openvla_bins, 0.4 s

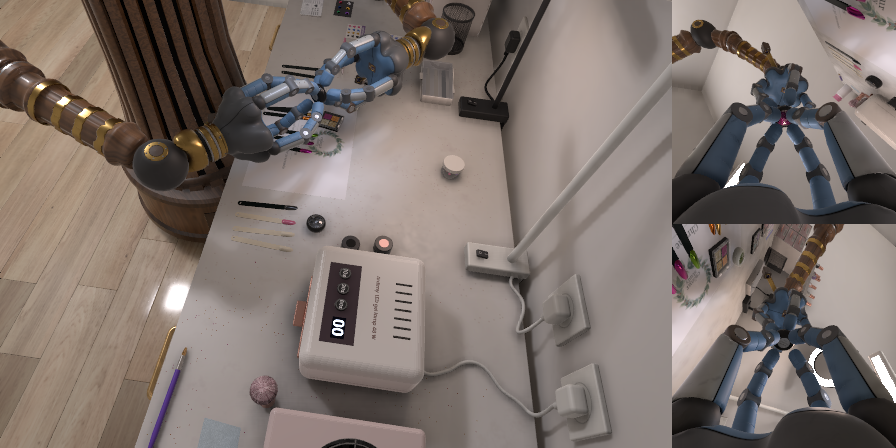R -53 -229 781, 79 -48 38, 25 -31 -92, 26, tips 0 -22 179, 23 0 179, 0 24 179, -23 0 179. L -15 -253 798, -79 49 -37, 2 63 78, 16, tips 0 18 178, 20 0 178, 0 -17 177, -19 1 177. Camera 1442, 7 -54 -84

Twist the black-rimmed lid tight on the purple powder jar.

128 128 128 128 128 128 16 128 132 126 122 128 124 128 122 124 134 128 124 128 128 128 128 128 128 2 128 128 128 128 128 128 128 128 128 128 128 128
